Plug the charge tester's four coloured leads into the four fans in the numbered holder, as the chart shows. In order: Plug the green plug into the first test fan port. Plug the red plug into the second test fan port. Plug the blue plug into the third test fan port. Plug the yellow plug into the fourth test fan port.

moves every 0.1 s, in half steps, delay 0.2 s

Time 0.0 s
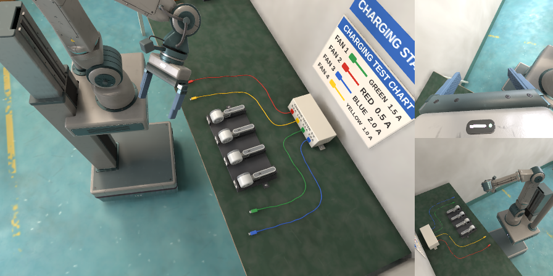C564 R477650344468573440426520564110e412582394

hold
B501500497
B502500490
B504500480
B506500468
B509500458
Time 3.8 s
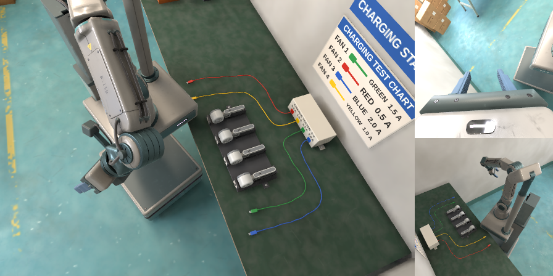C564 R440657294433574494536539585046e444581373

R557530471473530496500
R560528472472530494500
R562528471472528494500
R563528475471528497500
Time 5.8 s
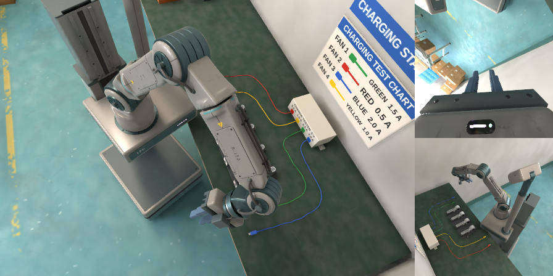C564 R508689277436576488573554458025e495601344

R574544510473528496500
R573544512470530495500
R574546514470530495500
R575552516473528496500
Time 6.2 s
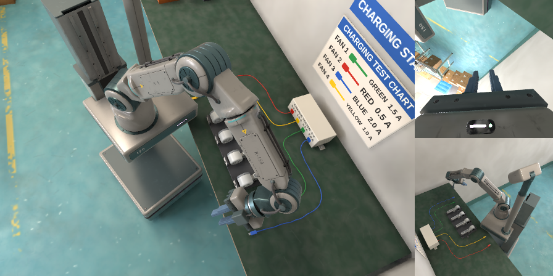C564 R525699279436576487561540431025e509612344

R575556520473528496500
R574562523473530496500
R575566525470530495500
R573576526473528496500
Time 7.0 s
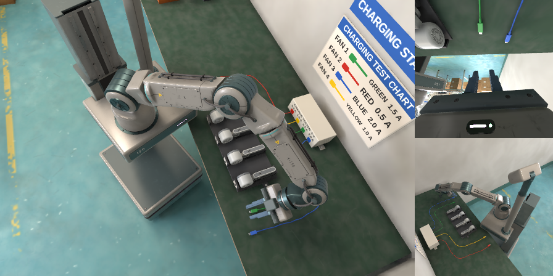C564 R553724288435574485530507405025e529638347

R514538506495506498500
R505518502
hold
hold
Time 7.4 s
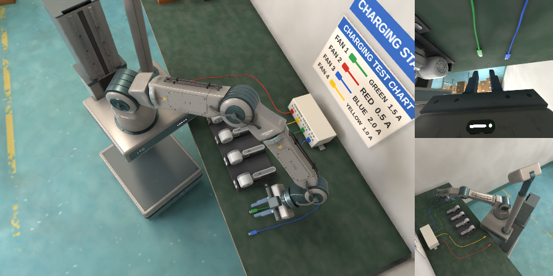C564 R558734291434574485523500403025e533650347

R498500501
hold
R504506503
R507512505499498498500
R511526508500496500500
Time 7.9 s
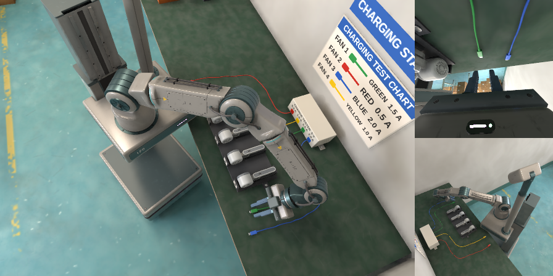C564 R558735291435574485523500403025e533651347

R514536511500494500500
R513540509
R510536506
R504526503
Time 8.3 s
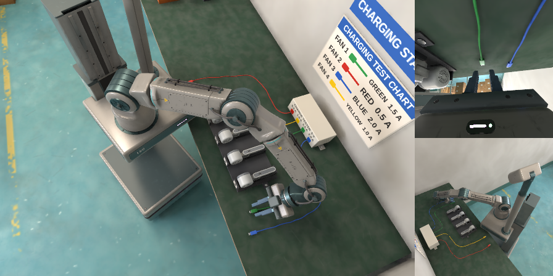C564 R561741293435574483526500403025e535656348

R500520500
R500510500
hold
hold
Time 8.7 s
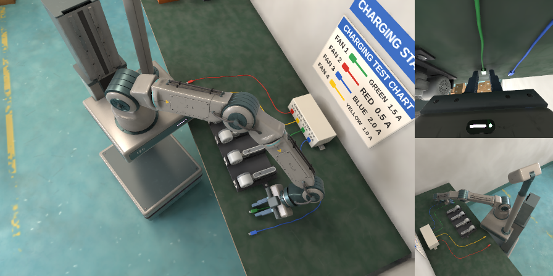C564 R561746293435574483526500403025e536659347

R500500500500498500476
hold
hold
hold
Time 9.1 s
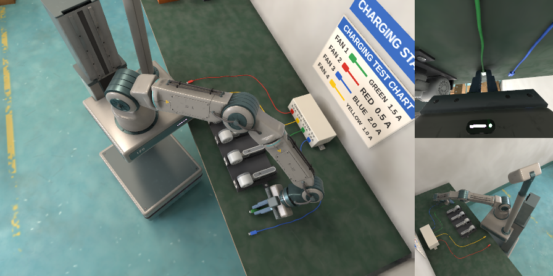C564 R561746293435574483526500404011e536659348

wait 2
R503484501
R509470504503498496500
R522454512512492492500
R533448521520484490500
R548446532525478487500
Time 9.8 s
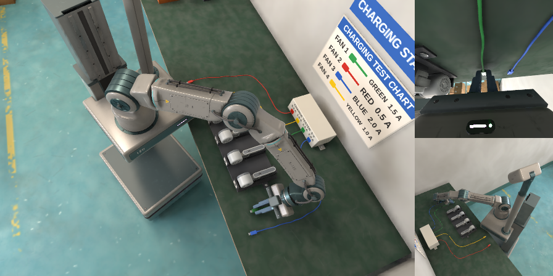C564 R562743293436575483527500404011e535657348

R557448543529476486500
R564450551530476485500
R566456559530476485500
R564462569530476485500
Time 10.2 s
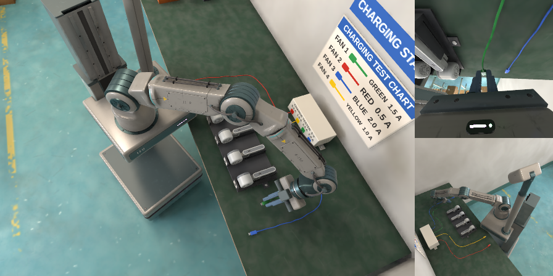C564 R572731301446583488542514411011e533648348

R561464577530476485500
R553468583530476485500
R546474591530476485500
R536478598530476485500
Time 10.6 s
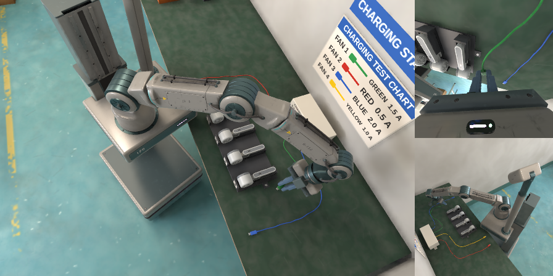C564 R584724313455589497557525422011e533646350

R527480603529478483500
R515484605529478483500
R505488607530476485500
R497492609530476485500
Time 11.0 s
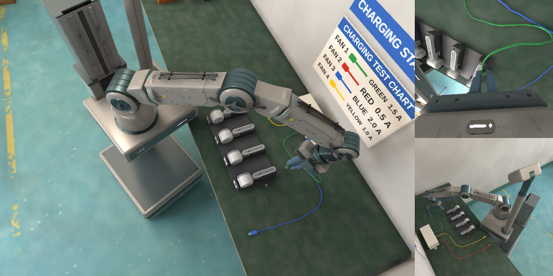C564 R592719335466594511574533441011e530637355

R490494608529476486500
R478494607530476485500
R471498607530476485500
R463500599530476485500
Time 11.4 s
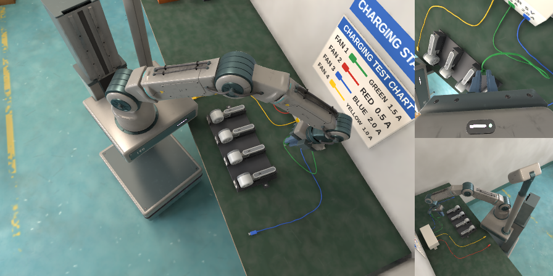C564 R591717357473593524586535462011e526627359

R453502593530476485500
R442502585530476485500
R434502578530476485500
R426504566530476485500e463468472
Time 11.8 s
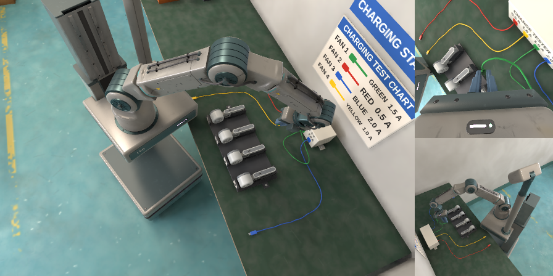C564 R583717378478589540594530485011e519618359

R419508557530476485500e464472464
R413510544529476486500e467478461
R412510535529476486500
R412514526531476486500
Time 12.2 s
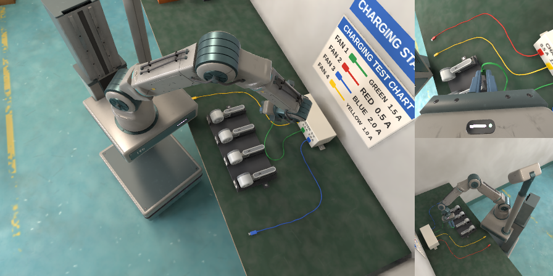C564 R567718391480582554598520506011e512612353

R417518517531476486500
R428520509527478486500
R444522504521482489500
R462522501514488493500
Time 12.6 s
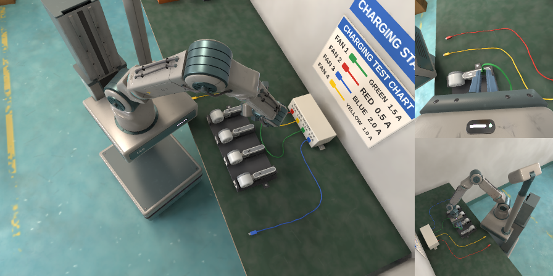C564 R552721396478573565597509524011e508611345

R477522498
R488514499502498499500
hold
hold
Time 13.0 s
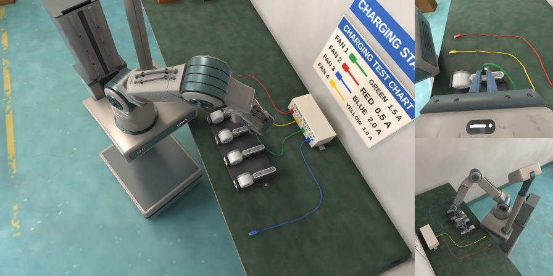C564 R543726396476567570595500533011e508615338

hold
R495502498500498500500
R491504496
R489506496500498500500
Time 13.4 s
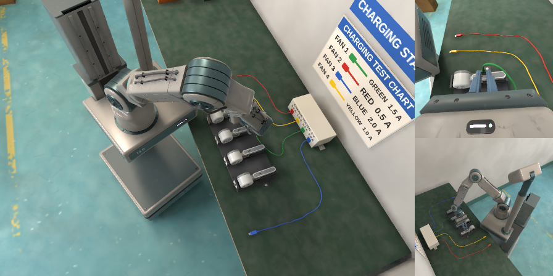C564 R543726396476567570594500533011e508615338

R492508497500496500500
R495506498
R497504499
R500504500
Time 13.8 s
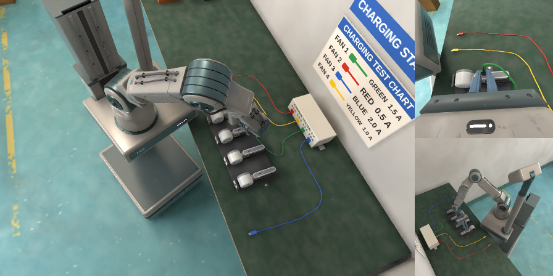C564 R541728395474567569593500535011e509616337

R500506500
R500508500
R500510500
R500512500
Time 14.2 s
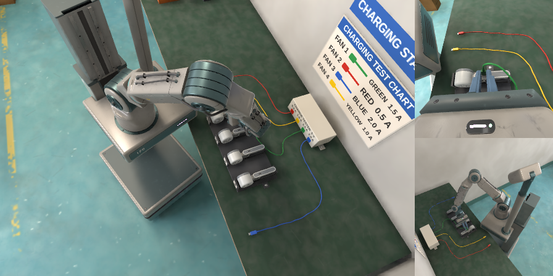C564 R541729395474567569593500536011e509616337

R499514498
R500516500
R500518500
hold
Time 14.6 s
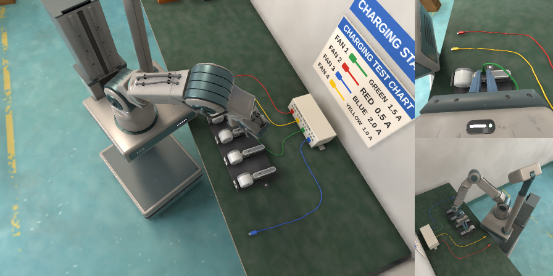C564 R541730395474566570594500535011e510617337

hold
R500504500
R500498500
R500496500
hold
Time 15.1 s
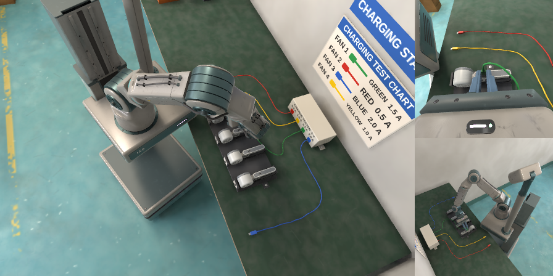C564 R541731395474566570593500536011e510618336

hold
hold
R500498500500500500513
hold
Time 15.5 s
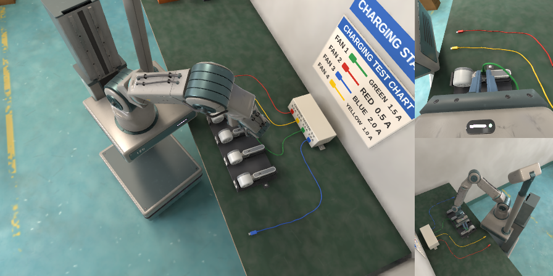C564 R541730395474567569594500535011e510617337

hold
hold
hold
hold
R502488490
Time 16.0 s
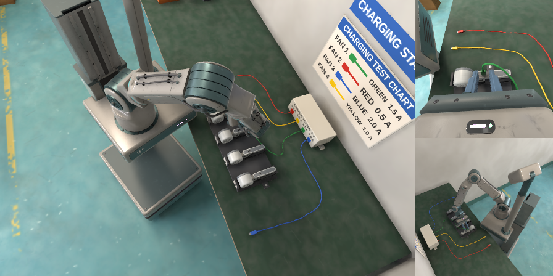C564 R541730395474567569594500535024e510617337

R504472482502500499500
R505456479509494495500
R503446483517488494500
R501448488524482490500
R497454495530478489500
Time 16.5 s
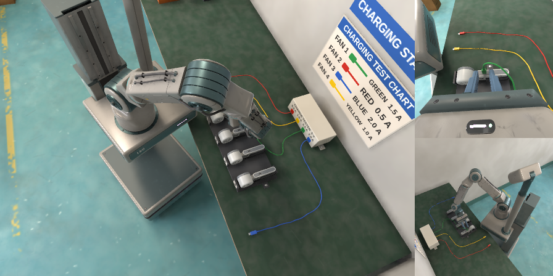C564 R541725393474566570593498537024e507615336

R495460503532476488500
R493460504532476488500
R492460506533476486500
R490460507534476487500
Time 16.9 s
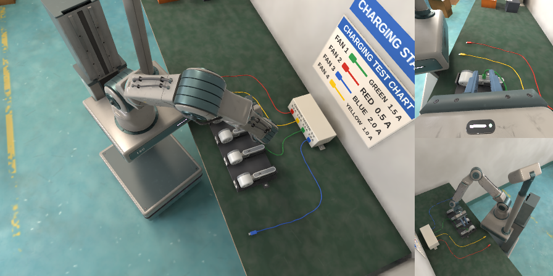C564 R541715391468554578586483548024e505616331

R491462509532476488500
R488462513532476488500
R488462515532478488500
R487462513534478487500
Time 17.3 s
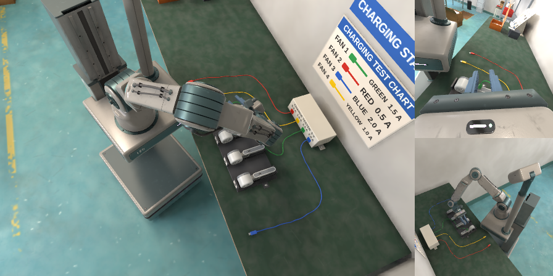C564 R539707393459540582575464555024e505621326

R486462516534476487500
R485464519531476486500
R484466522531476486500
R481468521532476488500
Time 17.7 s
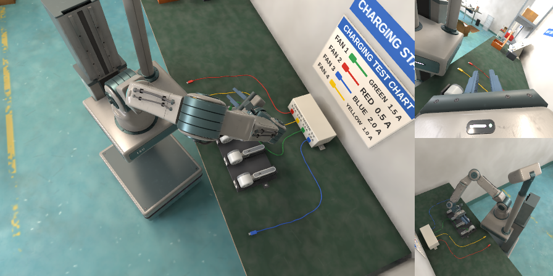C564 R536699396447523581560442556024e507627322

R481472521532476488500
R480472523532476488500
R480474526532476488500
R478476527532478488500e521536498
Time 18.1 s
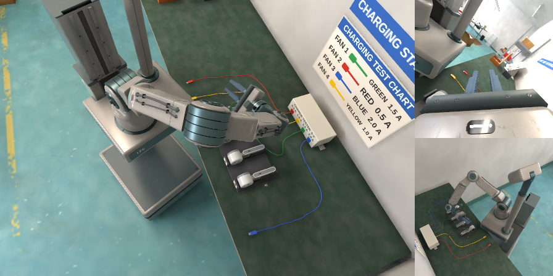C564 R533693400436513576546428551024e510631321

R478480527531478486500
R476482528531476486500
R477486530532476488500
R474490529532476488500
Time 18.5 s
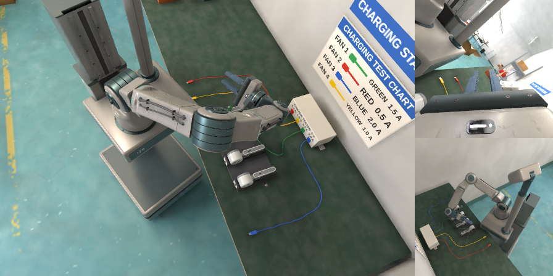C564 R529688405425503567532414539024e514637321

R474492529532476488500
R475494531531476486500
R476498532531478486500
R475500531531478486500
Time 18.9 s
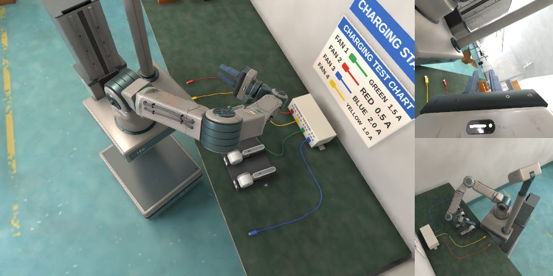C564 R524686411415497553518404523024e520644325

R474504529532476488500
R475506531532476488500
R475510531532476488500
R474512529531476486500
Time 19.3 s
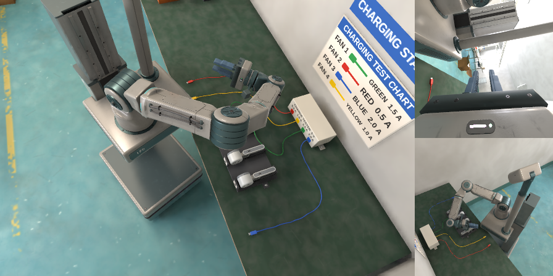C564 R518686418406495535506400500024e528653332

R476516528531476486500
R478518527531478486500
R478522527532478488500
R478524527533476486500
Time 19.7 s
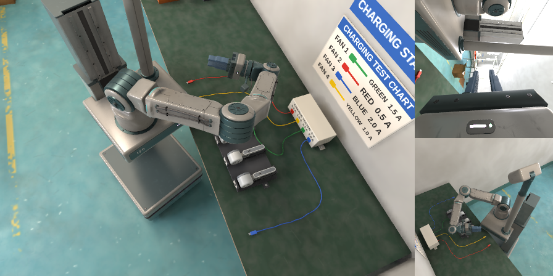C564 R514688423402497520499402481024e532659339

R480528526531476486500
R480530523531476486500
R481532521532476488500
R483534520531476486500
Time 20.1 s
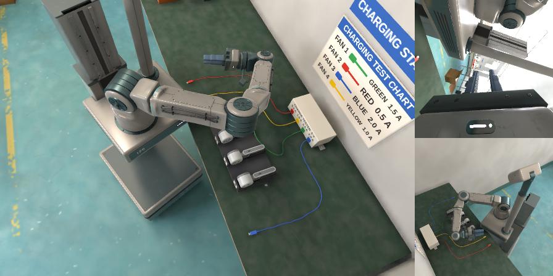C564 R509693429400504504495409459024e537665348

R485536519531478486500
R485538519531478486500
R484538517532476488500
R486540516531476486500
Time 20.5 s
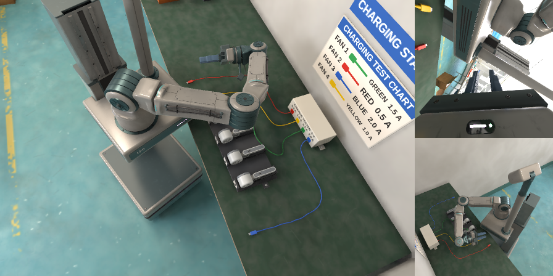C564 R506700433402514489496421439024e540672357

R488540515531476486500
R489540514533476486500
R488542513533476486500e502532526
R488542513531478486500e501524520
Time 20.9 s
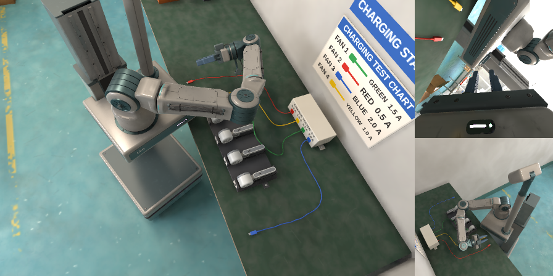C564 R503708437406526477501437423024e541677365

R490542512531478486500e505498524
R492542511531476486500e502486521
R491540509531476486500e501494515
R493540508532476488500
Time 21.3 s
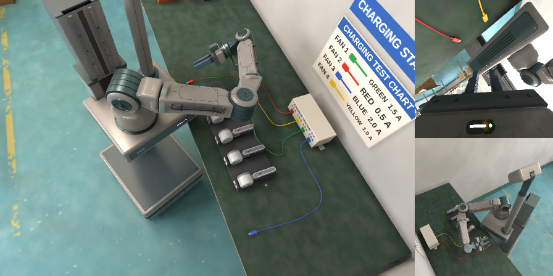C564 R500718440415543470511458410024e542679371

R493540508532476488500
R493540508531476486500
R494538505531478486500
R496536504531478486500
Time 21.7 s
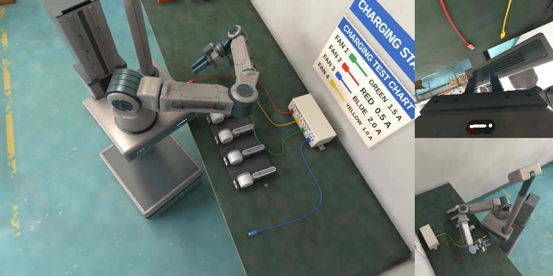C564 R499725441423555467522475406024e541681373

R497532504529480487500
R499526503524482490500
R498514501515490495500
R500504500505496497500
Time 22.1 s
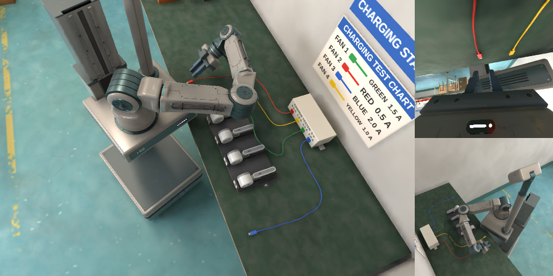C564 R498733442435570470537494407024e541684372

hold
hold
hold
R500504500504498498500
